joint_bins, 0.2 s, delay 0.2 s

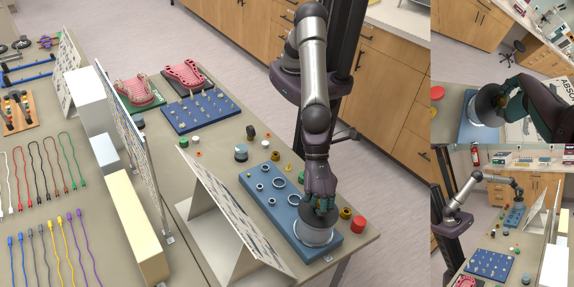R joints -61 51 3 60 7 33 -14, 361 643 173, -1 -1 -100, 32 95 -1, 23, tips 12 28 123, 24 66 125, 6 65 125, -10 41 65, -21 39 58. Torso joints 678. Base. Camera 793 1079 923, -23 -70 -67, -94 35 -5

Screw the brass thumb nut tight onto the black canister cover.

126 128 126 129 127 129 133 15 130 128 128 128 128 128 128 127 128 128 128 127 128 128 127 128 128 128 128
